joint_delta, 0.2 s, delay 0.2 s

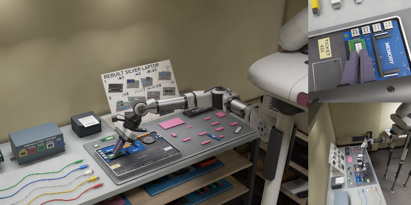R joints 19 83 -93 84 -82 53 -27, 779 357 42, 5 58 -81, 100 -6 1, 5. Torso joints 665. Base. Camera -442 1024 962, 73 -52 -44, -59 -81 0

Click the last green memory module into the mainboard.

R501543533509530541516503 B500500500
